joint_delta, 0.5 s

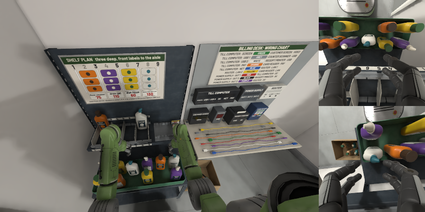R joints -2 -3 36 66 137 124 54, 498 -181 892, -2 0 -100, 9 100 0, 53, tips 18 -35 146, 18 34 146, -18 35 146, -18 -34 146. L joints 0 -4 27 98 114 154 24, 478 199 992, 10 0 -99, 0 100 0, 52, tips 18 34 146, 18 -34 147, -18 -35 146, -18 35 147. Torso joints 837. Base. Camera 118 -7 1692, 75 -8 -65, -11 -99 0

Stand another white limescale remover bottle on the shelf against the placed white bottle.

R484562461440514484526501t500500500i500500500m500500500r500500500 L500498502502499502499501t500500500i500500500m500500500r500500500
